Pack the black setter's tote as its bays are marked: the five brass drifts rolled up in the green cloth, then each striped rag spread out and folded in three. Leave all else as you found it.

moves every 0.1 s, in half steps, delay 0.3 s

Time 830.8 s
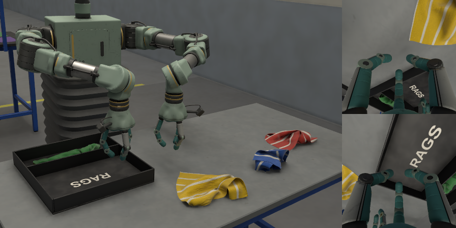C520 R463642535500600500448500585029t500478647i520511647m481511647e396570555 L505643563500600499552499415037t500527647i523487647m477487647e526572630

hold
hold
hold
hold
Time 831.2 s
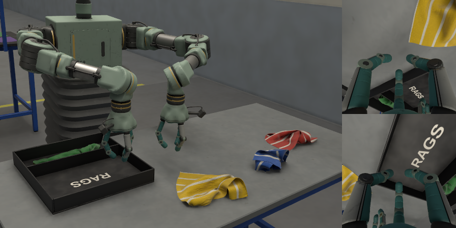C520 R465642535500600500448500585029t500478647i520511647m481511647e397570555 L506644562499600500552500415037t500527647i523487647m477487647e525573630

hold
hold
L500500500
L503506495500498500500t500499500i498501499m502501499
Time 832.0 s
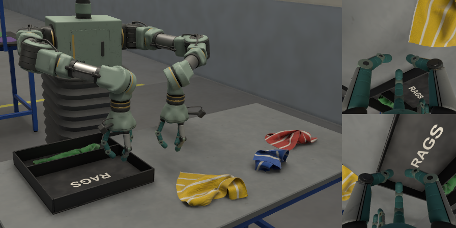C520 R464642535500600500448500585029t500478647i520511647m481511647e397570555 L506645561500600500553500415036t500526646i522487647m478487646e525574629

L525550469501490498500t500499500
L523552472
L515552481498494499500
L509548489498496499500
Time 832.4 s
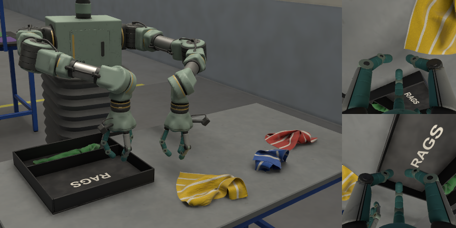C520 R464642535500600500448500585029t500478647i520511647m481511647e397570555 L510651557499600500557500418035t500526646i522488647m478487647e522577627

L505538496
L503526499
hold
hold
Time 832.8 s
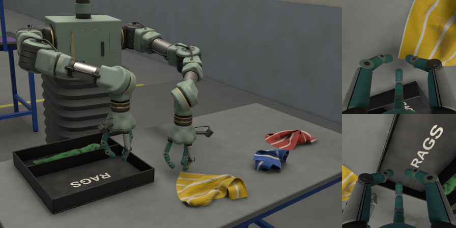C520 R464642535500600500448500585029t500478647i520511647m481511647e397570555 L513660553500600500559500420034t500525646i521488647m478488647e517584623

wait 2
L498498503
L498502503
L498504503
L498506503
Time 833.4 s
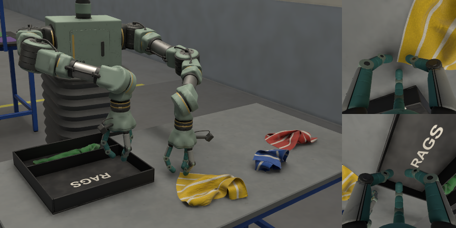C520 R464642535500600500448500585029t500478647i520511647m481511647e397570555 L513662553500600500559500420034t500525646i521488647m478488647e516586622

L498506503
L498506503
Lt500496500i495502500m505502500
hold
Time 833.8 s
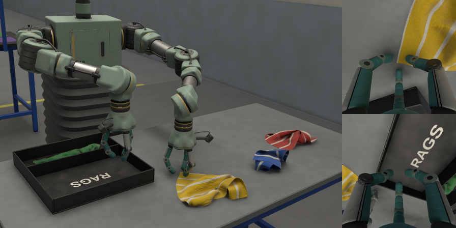C520 R464642535500600500448500585029t500478647i520511647m481511647e397570555 L513663553500600500559500420033t500525646i521488647m478488647e516586622

Lt500496500i495502500m505502500
Lt500496501i496503500m504503500
Lt500496501i496503500m504503500
Lt500496500i496503500m504503500
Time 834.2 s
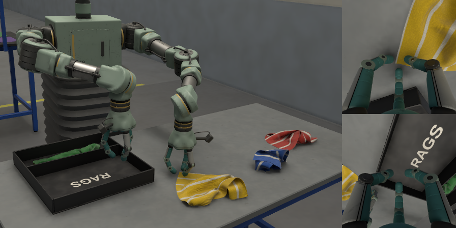C520 R464642535500600500448500585029t500478647i520511647m481511647e397570555 L513663553500600500559500420025t500521646i517490647m482489647e516586622

Lt500496500i496503500m504503500
Lt500496500i496502500m504503500
Li496502500m504502500
Lt500496501i496502500m504502500
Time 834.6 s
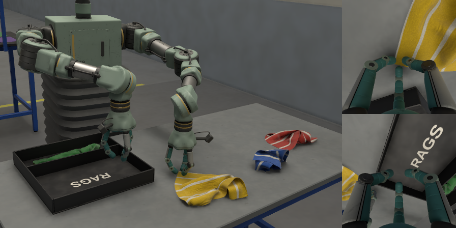C520 R464642535500600500448500585029t500478647i520511647m481511647e397570555 L513663553500600499559499420016t500516646i514492647m486492647e516586622

Lt500497501i496502500m504502500
Lt500496501i496502500m504502500
Lt500495500i495503499m505503499
L498506506t500498500i494503499m506503499
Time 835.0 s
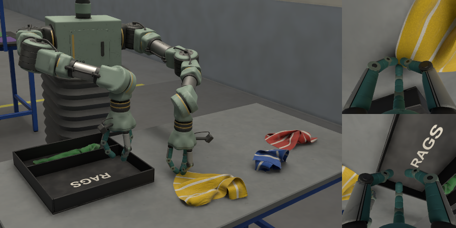C520 R464642535500600500448500585029t500478647i520511647m481511647e397570555 L513663553500600499559499420006t500510647i510494647m490494647e516586622

L498506506t500500499i496503499m507504499
Li498501498
Lt500492496i491505494m510505494
L501506506t500482491i480512486m520511485
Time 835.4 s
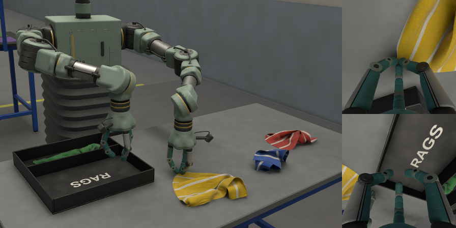C520 R464642535500600500448500585029t500478647i520511647m481511647e397570555 L513663553500600499559499420004t500509648i509495648m490495648e516586622

L501504506t500474484i470517475m529517474
Lt500473483i469519473m531518472
L498504506t500474483
hold
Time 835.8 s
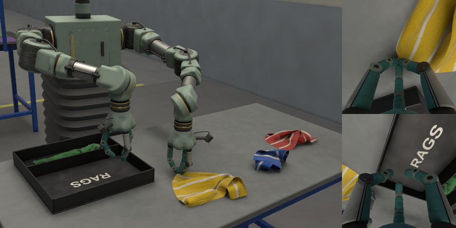C520 R464642535500600500448500585029t500478647i520511647m481511647e397570555 L513663553500600500559500420000t500508646i507494647m493496647e516586622

hold
L498506506
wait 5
L498504506
hold
L498506506
hold
hold
hold
L498504506
hold
hold
L498502506
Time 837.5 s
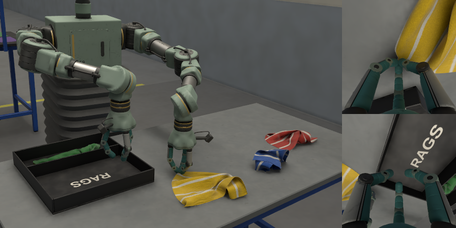C520 R464642535500600500448500585029t500478647i520511647m481511647e397570555 L513663553500600500559500420000t500507646i506494647m494496647e516586622

L500498507
L499490509
L499482509
L499472509
L497466508
L497464508
L497468508502502501500
